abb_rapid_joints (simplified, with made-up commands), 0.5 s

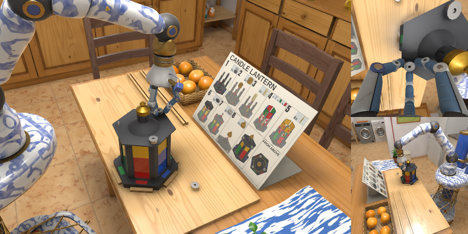R joints 59 33 30 88 -21 71 -154, 425 -306 208, -13 0 -99, -65 76 8, 26, tips 0 -21 147, 18 10 146, -19 11 146. Torso joints 499. Base. Camera -147 -806 763, 63 48 -61, 62 -78 3
MoveAbsJ [58.6,32.5,30.3,87.9,-21.1,71.2,-154.0], v10, fine, tool0;
g_MoveTo 26.0;
Set_thumb [0.0,-20.5,146.8];
Set_index [18.3,10.4,146.4];
Set_middle [-18.6,10.7,146.5];
Set_torso [499.4];
Set_base [0.0,0.0,0.0];

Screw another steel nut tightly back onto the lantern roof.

MoveAbsJ [56.0,32.0,26.4,88.1,-19.2,70.3,-138.6], v40, fine, tool0;
g_MoveTo 4.1;
Set_thumb [0.0,0.4,136.0];
Set_index [-6.5,-3.8,130.8];
Set_middle [5.9,-3.8,130.9];
